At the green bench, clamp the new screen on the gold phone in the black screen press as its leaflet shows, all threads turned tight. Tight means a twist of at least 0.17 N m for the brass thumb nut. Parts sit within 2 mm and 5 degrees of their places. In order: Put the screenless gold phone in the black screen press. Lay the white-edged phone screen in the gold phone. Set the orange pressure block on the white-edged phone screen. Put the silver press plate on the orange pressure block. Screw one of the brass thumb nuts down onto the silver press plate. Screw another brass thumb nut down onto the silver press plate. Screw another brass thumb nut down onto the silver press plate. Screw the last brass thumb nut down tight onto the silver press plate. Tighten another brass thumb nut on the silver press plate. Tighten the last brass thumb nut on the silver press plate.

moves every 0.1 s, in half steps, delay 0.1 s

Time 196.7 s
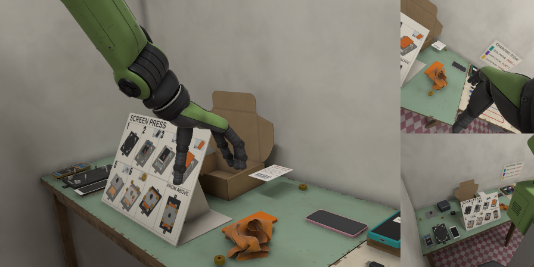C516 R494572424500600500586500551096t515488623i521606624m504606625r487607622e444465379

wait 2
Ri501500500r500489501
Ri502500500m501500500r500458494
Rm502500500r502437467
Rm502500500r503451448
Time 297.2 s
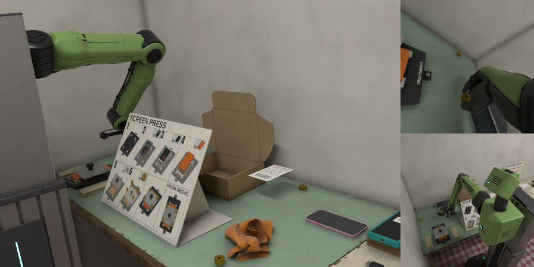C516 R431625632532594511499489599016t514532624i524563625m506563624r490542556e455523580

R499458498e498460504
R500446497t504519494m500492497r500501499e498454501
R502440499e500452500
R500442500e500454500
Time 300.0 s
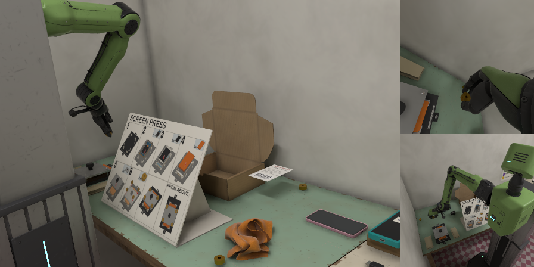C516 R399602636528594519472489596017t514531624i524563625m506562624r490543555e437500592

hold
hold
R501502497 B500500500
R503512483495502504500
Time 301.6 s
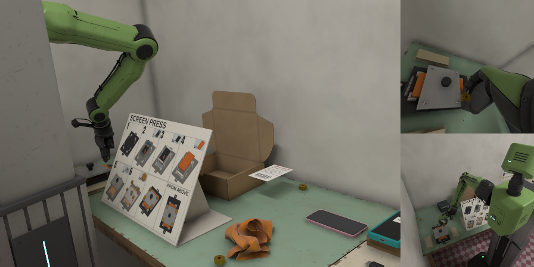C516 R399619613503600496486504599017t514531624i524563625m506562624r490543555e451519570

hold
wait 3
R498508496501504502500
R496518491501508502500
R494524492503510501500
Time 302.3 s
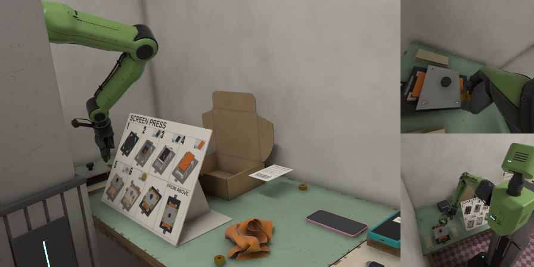C516 R399620613502600496487504599017t514531624i524563625m506562624r490543555e452520569

R497522497503508501500
R498516501501506502500
R498512501
R498508501
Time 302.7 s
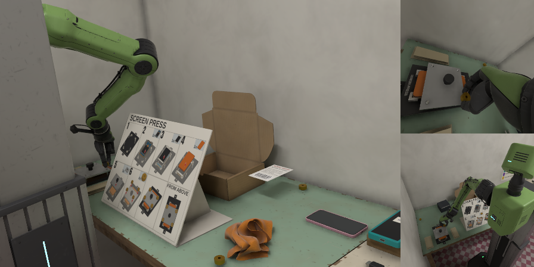C516 R398624611501600497493503600017t514531624i524563625m506562624r490543555e452529561

R500508500
R500506500
R500508500
Rt504519494
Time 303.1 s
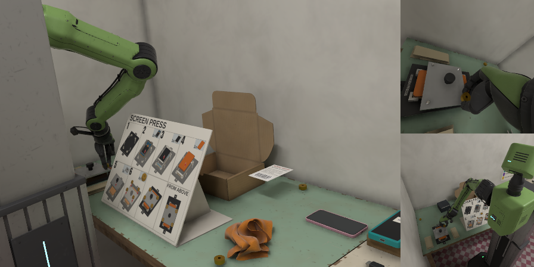C516 R398626612501600497493503600016t514531624i524563625m506562624r490543555e451532559

hold
hold
hold
hold
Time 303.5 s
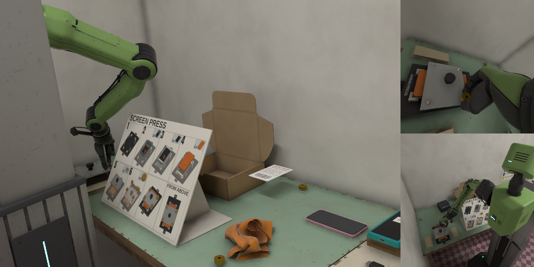C516 R398626612501600498493503600016t515531624i524562624m506562624r490543555e451532559

R501506502
hold
hold
hold
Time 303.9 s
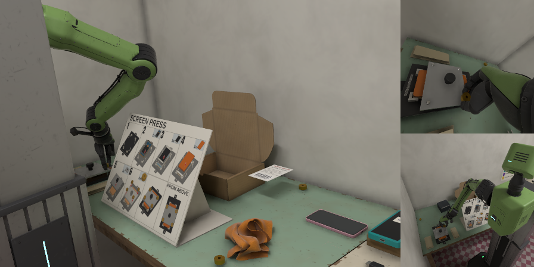C516 R398626612501600498493502600016t515531624i524562624m506561624r490543555e451532559

Rt503520493i498490497
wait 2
R501504502
R501504502500500500500
hold
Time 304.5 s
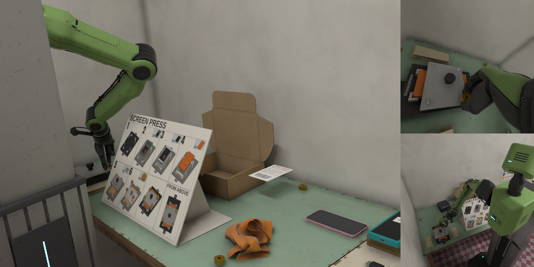C516 R398626612501600498493502600016t515531624i524562624m506561624r490543555e451532559

hold
hold
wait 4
R502506504t502521493m500494498
hold
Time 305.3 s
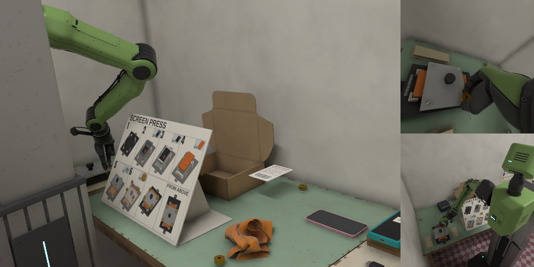C516 R398626612501600498493502600016t515531624i524562625m506561624r490543555e451532559

hold
hold
hold
hold
R499500498500536500500
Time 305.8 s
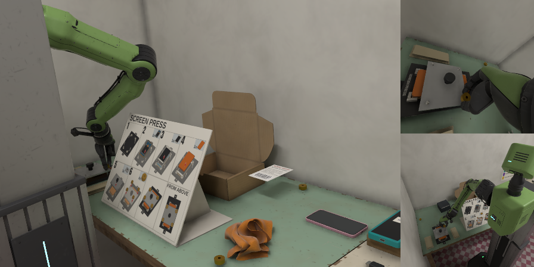C516 R398627612501600498493502600017t514531624i524562625m506562624r490543555e451533559

R498500496503570501500
R498500495502588499500
R498500496504590498500
R497498497504592498500m500491497
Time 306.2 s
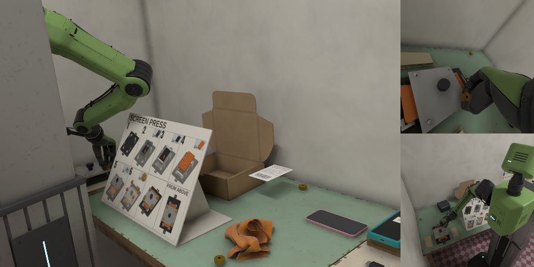C516 R398627612500600499539501592016t513532624i524563625m506563625r490543555e447543554

R497498497503584497500
R497500497501554497500
Rt504518494m500490496
hold
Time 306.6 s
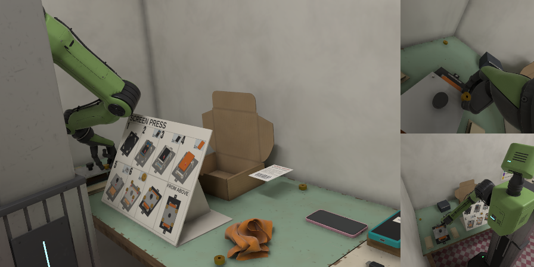C516 R398627612501600501577499564016t513533624i524564625m506564625r490543555e434557551

R499498498500502500500
hold
R497500499500500500500
hold
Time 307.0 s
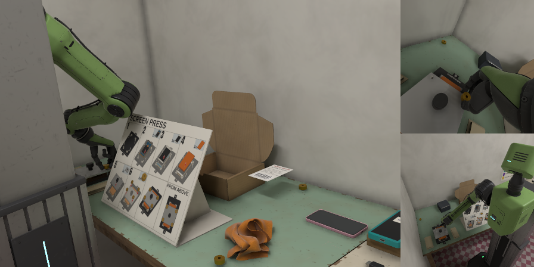C516 R398627612501600501578499563016t514532624i524564625m506563625r490543555e434557552

hold
Rt502513496i498491498m500492497
Rt501505499i499497499m500497499
Rt500499500i500501500m500501500
Rt500498500i500502500m500502500
Rt500497500i500503500m500503500
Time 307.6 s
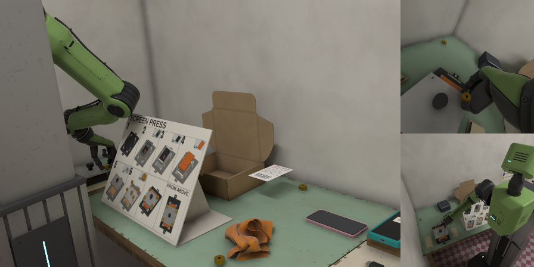C516 R398626612501600501577499563019t514531624i524565625m506565625r490543555e434557552

hold
hold
Ri500499500
R502500499500492500500
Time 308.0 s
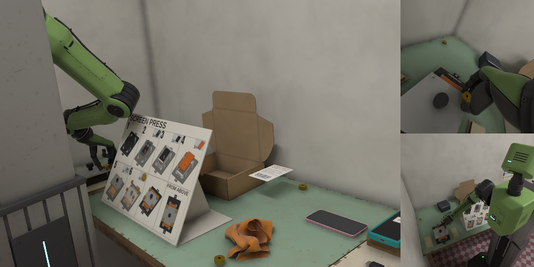C516 R397627612501600501577499563024t514529624i524568625m506568625r490543555e434557552

R503498501498452501500
R503498503496406502500t501502500i500496500m500496500r500497511
R503498501496382502500t501504499i499498499m500498499r500497510
R502500499496392502500t502513497i499494498m500495498r500499506
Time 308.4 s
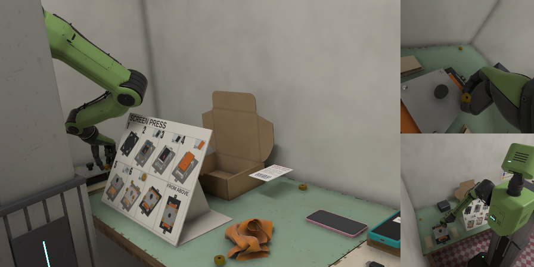C516 R398626612501600499544500590022t514529624i524565625m506566625r490540561e442550552

R499500498498472501500t502520494i499492498m500492497r500501498
R498500501503562501500t502522492i499490497m500491497r500500497
R496500502504614500500t501522492m500493497r500500497
R497500499504608498500t502517495i498493498m500494498
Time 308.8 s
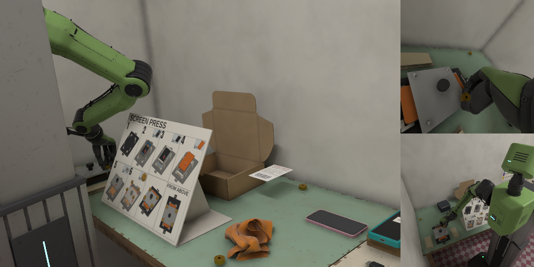C516 R398626612500600500542500591017t514532624i524563625m506563624r490541562e446543553

R498500501500528500500t501505499i499498500m500498500r500501500
R501500502498438501500t502500500i499501500m500501500r500500505
R503498501496386502500t502505499i500498500m500498500r500500504
R502500499496392502500t502513497i500496499m500496499r500500499
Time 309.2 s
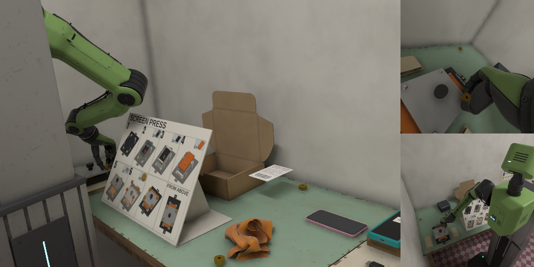C516 R398626612500600500544500590020t515530624i523565625m506565625r490541564e442549552

R500500500498472501500t500516495i499493498m500494498
R498500501502562499500
R496500502504614498500t499513496i499495498m500497498r500500497
R497500499504610498500t501509497i500497499m500498499r500500498
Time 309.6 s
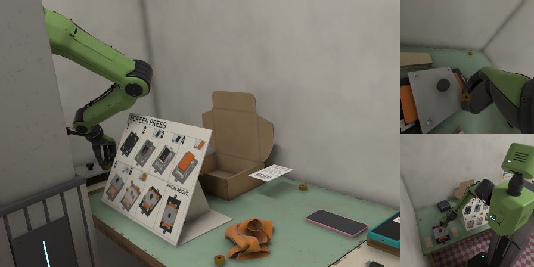C516 R398626612500600499541500591017t513532624i524563625m507564625r490541561e447543554

R500500500502528499500t502503500i500499500m500499500r500500501
R503500501498438501500t503500500i499501500m499500500r500499506
R503500501496388502500t503506499i499498500m499497500r500499504
R502500499496394502500t501514496i499496499m500496499r500500499
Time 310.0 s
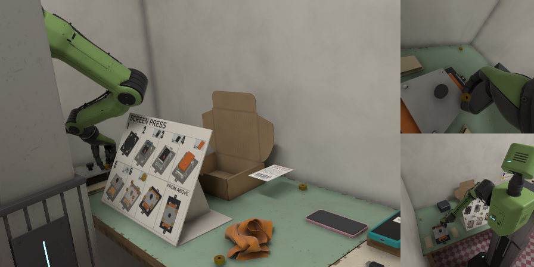C516 R398626612500600500543500590020t515530624i524565625m506565625r490540564e442549552

R500500500498474501500t499517495i499493498m500494498
R498500501502562499500t498515495r500500497
R496500502504614498500t498514496i499494499m500497499r500500497
R498500501504610498500t501510497i500497499r500500498
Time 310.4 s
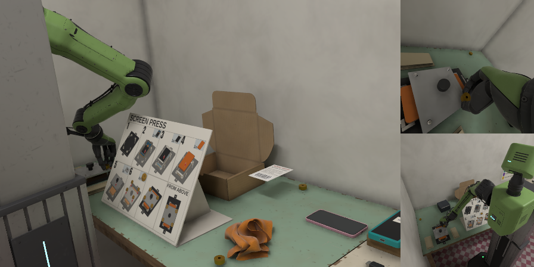C516 R398626612500600499541501591017t513532624i523564625m506564625r490540561e447543554

R500500500502530499500t502503500i500499500m500499500r500500501
R503500501498438501500t504498501i500499500m500497500r500499506
R504500500496386502500t503501500i500501500m500499500r500500506
R502500499496392502500t501508498i500499500r500501503
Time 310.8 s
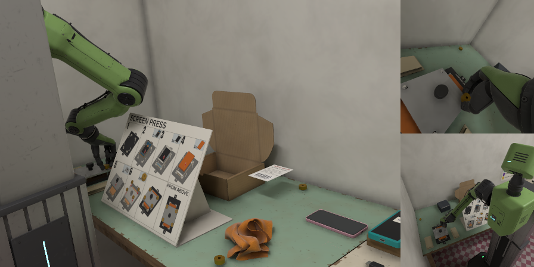C516 R398626612500600500543500590020t515529625i524564625m506564625r490540564e442549552

R497502499498474501500t498510497i499498499m500499499r500501498
R496500500502564499500m500498499
R496500500504614498500r500500497
R497500499504608498500t501507498
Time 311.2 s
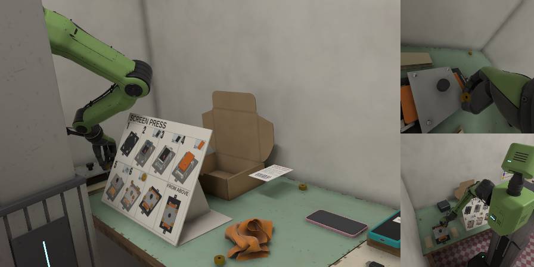C516 R398626612500600499542500591019t512531624i523565625m506564625r490541563e447543554

R498500501502528499500t502502500i500499500m500499500r500500501
R501500502498440501500t504501500i500501500m500499500r500500504
R501498502496388502500t504506499i500498500m500497499r500500503
R500500500496394502500t503513497i500496499m500495498r500500498
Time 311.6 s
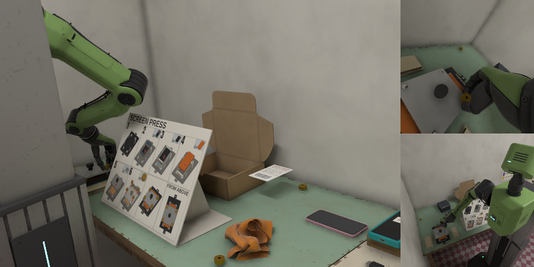C516 R398626612500600499543500590020t514530624i523565625m506564625r490541565e442549552

R499500498498474501500t500515496i499495499
R498500501503564501500t498513496
R496500502504614500500t498511497i499496499r500500497
R497500499505618498500t500510497i500497499m500496499
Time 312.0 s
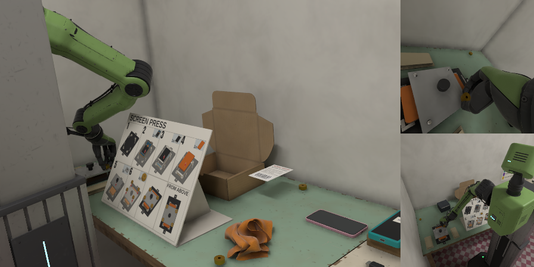C516 R398626612500600500542501591018t513532624i523564625m506564625r490541562e447543554

R497500499503578497500t501509498i500498500m500496499r500500497
Rt501508498r500501497
Rt501506498
Ri500499499m500496498
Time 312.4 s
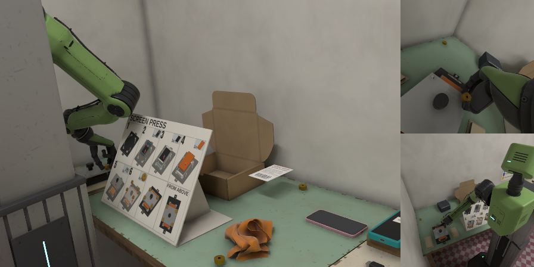C516 R398626612501600501577498564018t512532624i524564625m506565625r490541558e434557552

R502500499500494500500t501504499m500497499r500501500
R503500501498452501500t500502500i500499500m500499500r500500501
R503500501496408502500t503501500i499500500r500498509
R502500499496382502500t503507498i499498499m500498499r500498507
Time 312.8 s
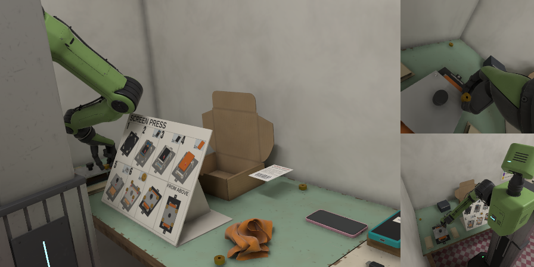C516 R398626612501600500562499579020t513530624i524564625m506565625r490542558e437554552

R499500498496392502500t502512497i499496499m500496498r500500502
R497500499498472501500t499512497r500500497
R498500501503562501500t498514496i500495499m500496498r500500497
R498500501504612500500m500496499r500500497
